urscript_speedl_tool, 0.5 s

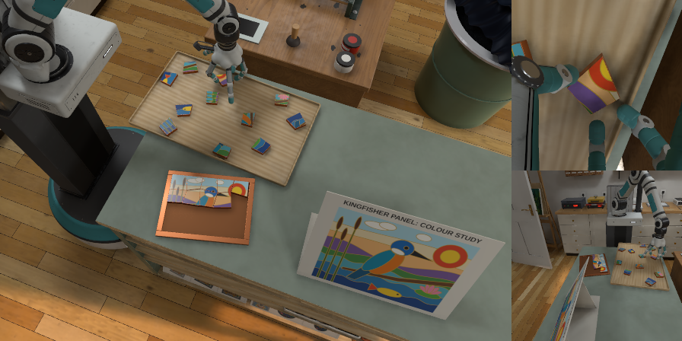R -50 1078 883, 0 100 0, 90 0 43, 52, tips 0 -41 147, 112 -36 129, 18 25 147, -18 25 147, -112 -36 129. Base. Camera 1113, 4 90 43, 100 -4 0

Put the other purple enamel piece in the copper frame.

speedl(in_tool([0.001, -0.001, 0.009, 0.00, 0.00, 0.00]), a=5)
rq_move(186)
set_thumb([0.000, 0.022, 0.002])
set_index([0.000, 0.000, 0.000])
set_middle([-0.006, -0.010, 0.002])
set_ring([0.006, -0.011, 0.000])
set_little([0.000, 0.000, 0.000])
set_base([0.000, 0.000, 0.000])
